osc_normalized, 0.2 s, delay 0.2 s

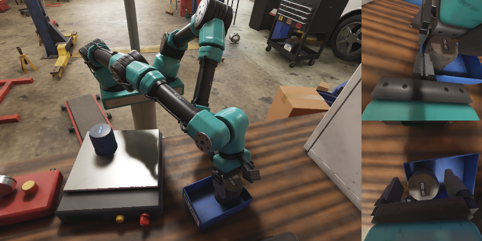R 863 109 918, 42 5 -91, 12 -99 0, 94. L 802 150 891, 95 7 -30, 8 -100 0, 2. Camera 1082 -161 1431, -69 29 -66, 36 93 3

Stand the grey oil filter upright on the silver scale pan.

[-0.002, -0.002, -0.005, 0.000, 0.000, 0.000, -1.00, 0.000, 0.000, 0.000, 0.000, 0.000, 0.000, 1.00]
